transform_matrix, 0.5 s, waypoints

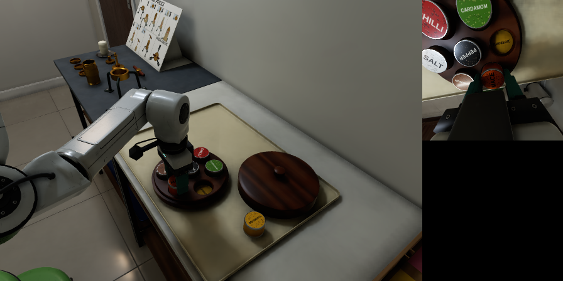R 622 -190 911, 0 0 -100, 0 -100 0, 49. Base. Camera 419 -668 1469, 42 65 -63, 84 -54 0
matrix: 1.000 0.002 -0.003 0.622 0.002 -1.000 0.000 -0.190 -0.003 0.000 -1.000 0.911; gripper: 0.049
base: 0.000 0.000 0.000

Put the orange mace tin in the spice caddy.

matrix: 1.000 0.000 0.000 0.622 0.000 -1.000 0.000 -0.191 0.000 0.000 -1.000 0.899; gripper: 0.064
